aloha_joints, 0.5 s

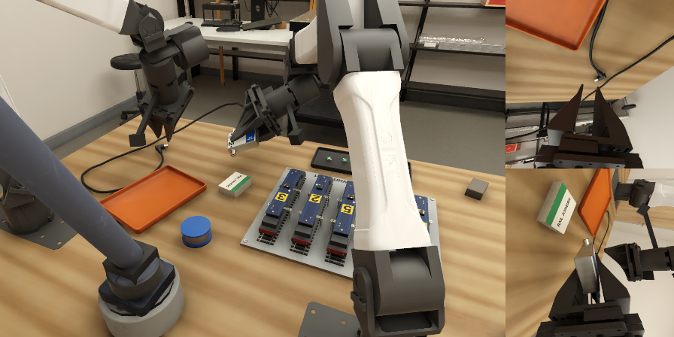R joints 29 44 71 64 28 -16, 351 24 76, -42 77 -48, -46 27 85, 19. L joints 32 -2 119 48 116 32, 325 195 68, 42 25 -87, -10 97 23, 23. Camera -186 -238 393, 77 33 -54, 39 -92 -1
[0.567, -0.026, 2.083, 0.837, 2.026, 0.557, 0.30, 0.503, 0.776, 1.241, 1.115, 0.495, -0.271, 0.26]

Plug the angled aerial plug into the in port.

[0.470, -0.022, 2.106, 0.852, 2.051, 1.001, 0.30, 0.503, 0.776, 1.241, 1.115, 0.495, -0.271, 0.13]
